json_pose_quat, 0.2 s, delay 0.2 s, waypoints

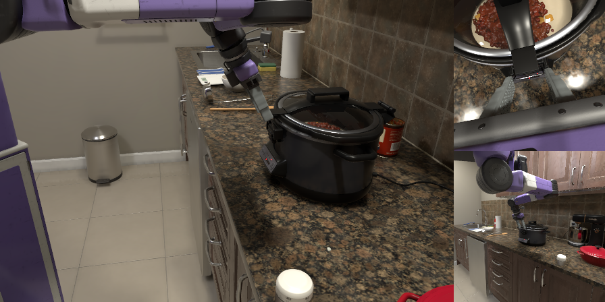R 446 530 200, 31 32 -90, 71 -70 0, 53. Camera 891 -286 534, -51 74 -43, 82 57 1
{"arm": {"position": [0.446, 0.530, 0.200], "rotation": [0.089, -0.899, -0.374, -0.211], "gripper": 0.053}}

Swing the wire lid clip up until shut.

{"arm": {"position": [0.463, 0.547, 0.207], "rotation": [0.087, -0.901, -0.375, -0.202], "gripper": 0.043}}
